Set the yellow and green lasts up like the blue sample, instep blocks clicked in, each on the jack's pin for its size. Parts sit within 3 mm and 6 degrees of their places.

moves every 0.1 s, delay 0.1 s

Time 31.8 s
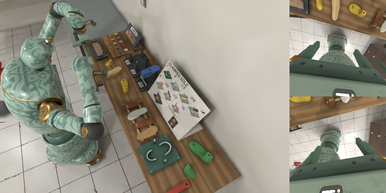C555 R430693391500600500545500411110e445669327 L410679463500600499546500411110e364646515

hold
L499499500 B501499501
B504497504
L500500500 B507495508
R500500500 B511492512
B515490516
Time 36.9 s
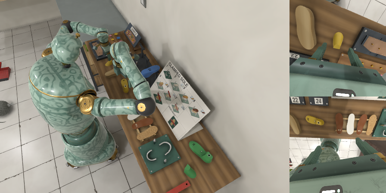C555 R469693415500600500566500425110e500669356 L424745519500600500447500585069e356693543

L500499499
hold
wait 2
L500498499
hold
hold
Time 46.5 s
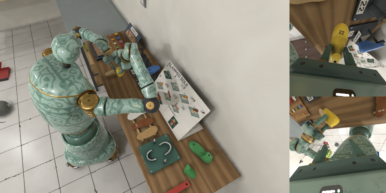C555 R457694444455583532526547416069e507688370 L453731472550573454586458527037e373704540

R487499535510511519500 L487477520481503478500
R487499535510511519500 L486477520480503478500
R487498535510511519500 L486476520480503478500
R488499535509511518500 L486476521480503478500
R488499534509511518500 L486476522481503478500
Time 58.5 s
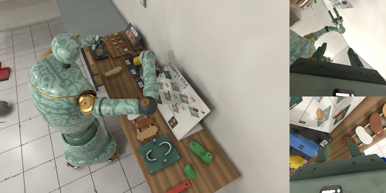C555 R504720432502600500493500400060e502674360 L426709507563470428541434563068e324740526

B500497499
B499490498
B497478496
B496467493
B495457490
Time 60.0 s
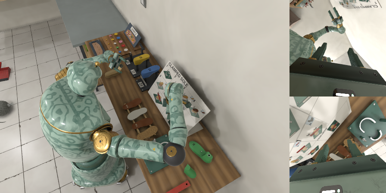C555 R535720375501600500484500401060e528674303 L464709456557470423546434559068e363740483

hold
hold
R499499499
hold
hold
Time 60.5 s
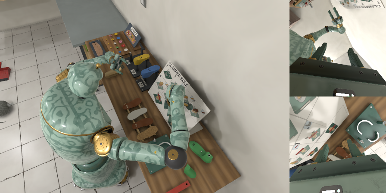C555 R536720373501600500484500401060e529674301 L465709454556470423546434559068e365740481

hold
R506506482500504500500
R513513464500508500500
R518518450500512500500
R519520445500513500500
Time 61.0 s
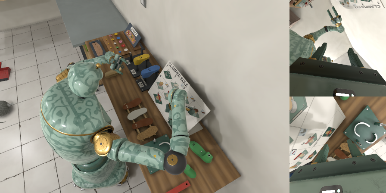C555 R539723366501600500478500402060e527676294 L466709454556470423546434559068e365740481

R520521442500513500500
R520522441500514500500
R521522440499514500500
R521522441499514500500
R521521441499514500500
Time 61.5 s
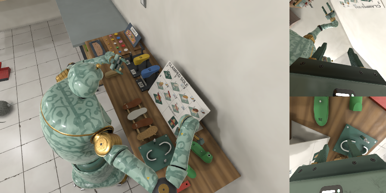C555 R550734336501600500455501410060e517689272 L466709454556470423546434559068e365740481

R520520443499513500500
R518518450499511500500
R515515460499509500500
R508508476499506500500
hold
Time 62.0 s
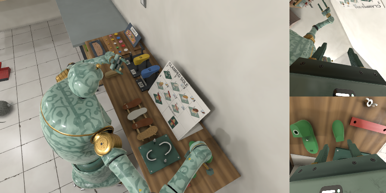C555 R560744309500600500437500422060e506697261 L466709454556470423546434559068e365740481

hold
hold
R502514499
R503528498500500499500
R502532498
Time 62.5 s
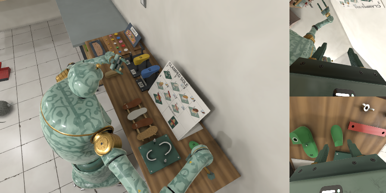C555 R561747307500600500436500423060e506698260 L465709454556470423546434559068e365740481

R500527499
R500520500
R500515500
R500508500
hold
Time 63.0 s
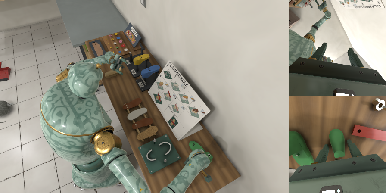C555 R562760307500600499436500423060e506698260 L466709454556470423546434559068e365740481

hold
hold
R499499500500500500460
R499499500500500500460
R500499499500500500460
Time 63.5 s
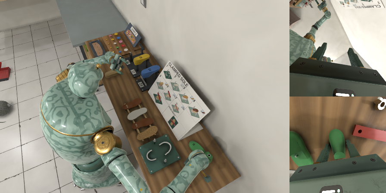C555 R562761307500600499436500423052e506699260 L466709454556470423546434559068e365740481

R500500499500500500490
R500500500500500500490
R499499500500500500490
hold
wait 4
R501480501500505500500
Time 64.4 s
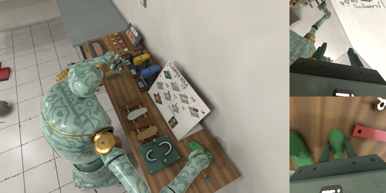C555 R562761307500600499436500423044e506699260 L466709454556470423546434559068e365740481

R502462502500512500500
R502461503500524500500
R503470505500534500500
R505476506500540500500
R505478507500541500500
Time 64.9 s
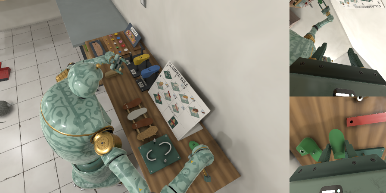C555 R563747308500600500415500448044e507697261 L465709454556470423546434559068e365740481

R504478506500542500500
R504478506500542500500
R505479506500541500500
R506480506499541499500e508491507
R507485510499541500500e509488509 Le500498500
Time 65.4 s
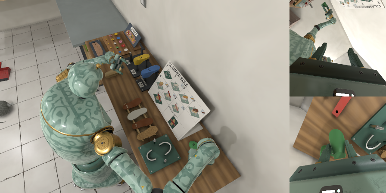C555 R566734312500600500404500528044e511694265 L466709454556470423546434559068e365740481

R509490513500542500500
R512496516500542499500
R513499517500541499500
R513500518500541500500
R513500518500542500500
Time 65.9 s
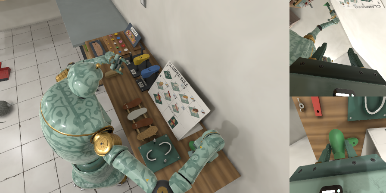C555 R572731319500600499449501586044e517689271 L466709454556470423546434559068e365739481

R513501518500542499500e513495517
R513502517500542499500e511496517
R511506515500542499500e510498515
R509512513500541500500
R508516511500541500500
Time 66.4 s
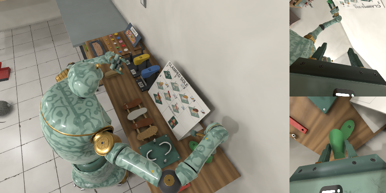C555 R578733328500600499523501597044e523687281 L466709454556470423546434559068e365739481

R508516510500540500500
R506515509500535499500
R504512507500528499500
R502506504500517500500
hold
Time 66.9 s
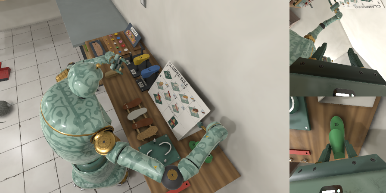C555 R581740333500600500572500569044e526690286 L466709454556470423546434559068e365739481

hold
hold
hold
R502513498500500499500
R503526496
R503528496501501500500
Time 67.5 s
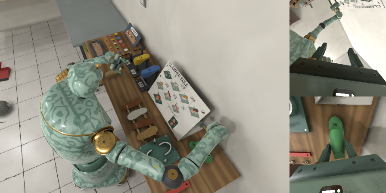C555 R582743333500600500576500565044e526691286 L465709454556470423546434559068e365739481

R501519498
R500509499
hold
R499500500
hold
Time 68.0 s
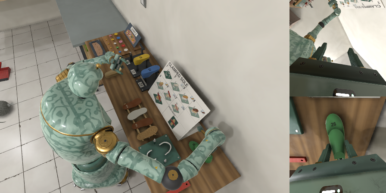C555 R583752332500600500577500564044e526695286 L466709454556470423546434559068e365739481

hold
R500500500
R500502500500501499500
R500504500
R500505500
R500505500
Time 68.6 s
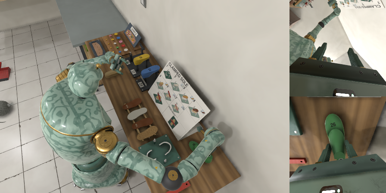C555 R583753332501600500577499563044e526695285 L466709454556470423546434559068e365739481

R499505500
R499505500
R499505500
R500507500
R500510500
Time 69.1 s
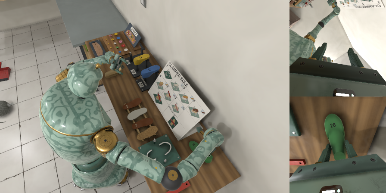C555 R583755332501600501577499563044e526696286 L465708454556470423546434559068e365739481

R500512499
R500514499
R499516499
R499518499
R499521499
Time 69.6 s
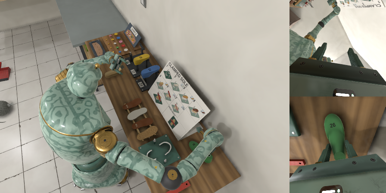C555 R583755332501600501577498563044e527696286 L465708454556470423546434559068e365739481

R502502500
R501502500
hold
hold
hold
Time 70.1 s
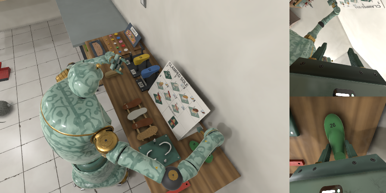C555 R584755333502600501577498563044e527696286 L465709454556470423546434559068e365739481

R499502499
R498501499
R497486500500499501500 L500497499496501506500
R496466502501499502500 L500493498490502514506
R491447508506498502500 L499489498485504520500
R485439514511496502500 L498488497483504523500
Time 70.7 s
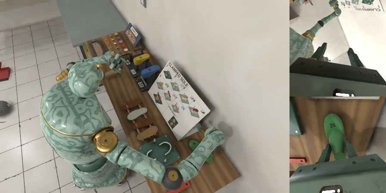C555 R583752333500600501577499564044e526694285 L466708454557470424550439561068e364738482

R481436518514494503500 L499487497482504525500
R479436520516493504500 L499487497482505526500
R478436521517493504500 L500488497481505527500
R478436521517494504500 L499487497481505527500e491471509
R477435521517494505500 L499487497481504527500
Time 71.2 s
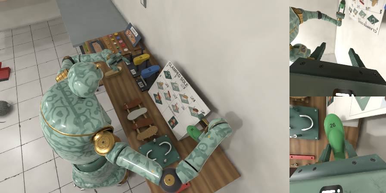C555 R573717342493596525570487570044e524687282 L466701452564474428574494567074e359727486

R477435521517493504500 L499487497481504527500
R474438523517493504500 L499488497481505526500
R470442526518493504500 L499488497481505526500
R462451532519493505500e499494502 L499487496481504527500
R455462537519493505500e501503499 L499487496481504527500
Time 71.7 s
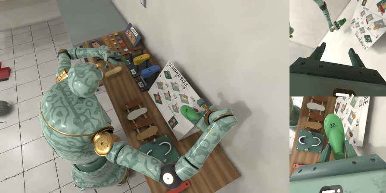C555 R559685354481583552563470571044e524680285 L466694450568481430568551553074e356714489

R449475541519493505500e501512497 L498487496481505526500
R447486543518493505500e501516496 L498487497481505526500
R446493543517493505500e501516496 L499488496481505526500
R445495543517493505500e501515497 L499487496481505527500
R445496543517494505500e503512502 L498487496481505527500
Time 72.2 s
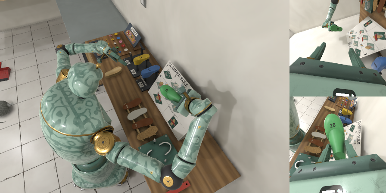C555 R534673375467561572557453567044e525684285 L465687448569490428537590523074e356706491

R445496543517494504500 L498486496481504527500
R445496543518494504500 L498486496481504526500
R445496543518493505500 L498486496481505526500
R445495542517493505500 L498487495481505526500
R445495541517493505500 L498487495481505526500
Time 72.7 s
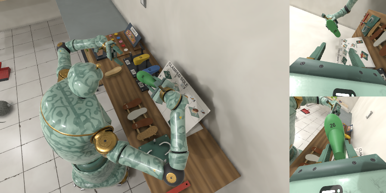C555 R505671397454535582554438557044e528690290 L465680446565497424490599488074e359702492

R446495541517494505500 L499487494482505525500
R447496540517494504500 L500488492483504524500
R453496535515494504500 L506490486487503518500
R460496528513495504500 L511493480492502511500
R475497517508497502500 L510497483496501506500
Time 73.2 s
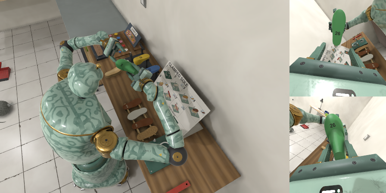C555 R477669418443508582553428545044e534694311 L465674442560500420450578462074e365700494

R489499506504499501500 L504498492
hold
hold
hold
hold
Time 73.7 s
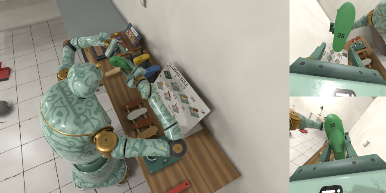C555 R471669422441501580554426541044e535694317 L468674438559500419445574460074e369700495

hold
L504501489499499499500
L509501479498498499500
L512500476
L512499479
L511499484
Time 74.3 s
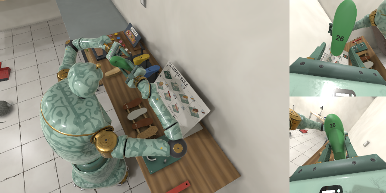C555 R471669423441501580554426541044e535694317 L471674431560498420446573458074e374700496

L508499488
L504499493
L500500497
L499500499500500499500
L499500500500500499460e497497500
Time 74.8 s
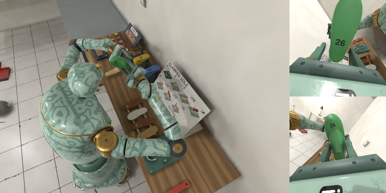C555 R471669423441501580554426541044e535694317 L475674426560498420446573458074e379699497

L499499500500500500460e498496500
L499499500500500500460
L499500499500500500490
L500500499500500500490
L499499499500500500490
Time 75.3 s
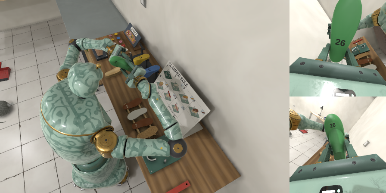C555 R471669423440501580554426541044e535694317 L475674426561498420447574458047e379699497

hold
hold
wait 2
R500499500500500500531
hold
hold
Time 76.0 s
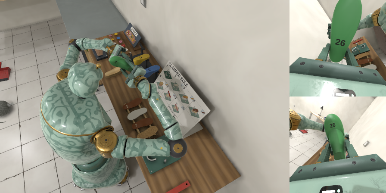C555 R471669423440501580554426541061e535694317 L475674426561498420447574458047e379699497

hold
R504500492 L498501509499498503500
R513500480 L494504525499493507500
R518500473 L495508538498488513500
R519500471500500499500 L501511543497483520500
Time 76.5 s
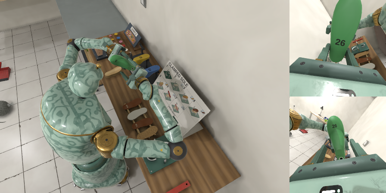C555 R474669419440501580554426541075e535696313 L474675431564500423445571455047e374698496

R514500478 L506514545496479524500
R507500489 L508515547496478524500
L507516548495478524500
L506517548495477525500
L506516547496477526500
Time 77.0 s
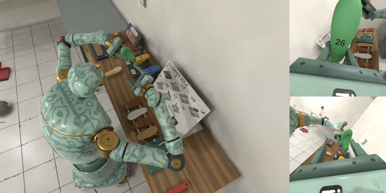C555 R480669410440501580553426541075e533702304 L476683455582526449443543430047e363691494

L505516546497478525500
L504517547497478525500
L504517547496478525500
L503516547496477525500
L502516546497477525500
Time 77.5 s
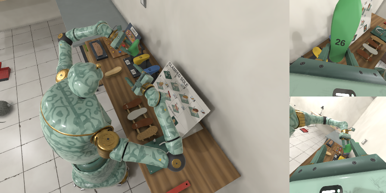C555 R480669411440501580553426541075e533702304 L478692480577560478463513408047e368684494

L501515546497478526500e532477499
L501515545497478526500e535476497
L501515545497478525500e540477495
L500515545497478525500e544478492
R500499499 L499513545497478525500
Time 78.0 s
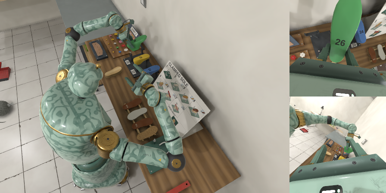C555 R480669411440501580554426541075e533702304 L479701504546589497501496400047e385673494

L499512543498478525500
L499511538498481523500
L500508529499485518500
L499504522499488513500
L500501512500493508500
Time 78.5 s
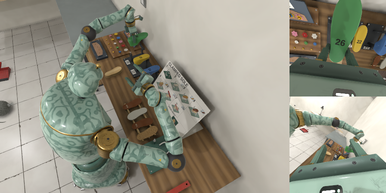C555 R480669411440501580554426541075e533701304 L478708525507600500538498407047e414667486

hold
L501499499
hold
hold
hold
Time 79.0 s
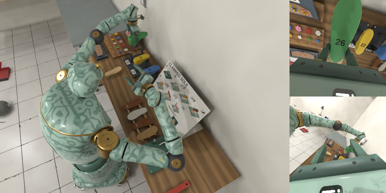C555 R480669410440501580553426541075e533701304 L478708528500600500544500410047e425669481

L500498498
hold
hold
hold
L492509494
L485518488500499499500
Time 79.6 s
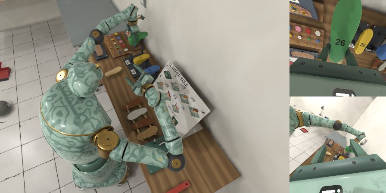C555 R480669410440501580554426541075e533701304 L478709527500600500544500410047e424669481

L485525489499499498500
L492529494
L499528498
L500521499
L499511499
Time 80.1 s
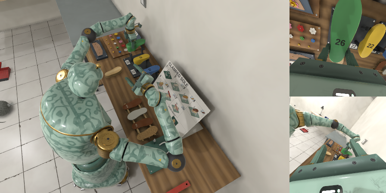C555 R480669411440501580554426541075e533702304 L474723524500600500544499410047e410673489

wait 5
L499498500
hold
hold
hold
hold
L498500500501500499500
L498502501
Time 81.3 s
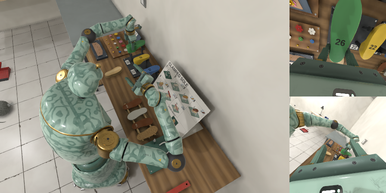C555 R480669410440501580553426541075e533701304 L474725524500600500544499410047e409674490

L498503501
L500504500
L500504499
L499504499
L499504499
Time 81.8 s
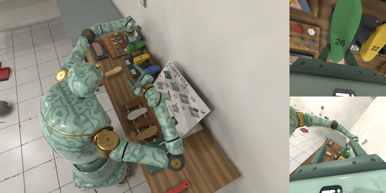C555 R480669410440501580554426541075e533701304 L473727524501600500544500410047e408675491

L499505500
L500505500
L500505500
L499504499
L499504499
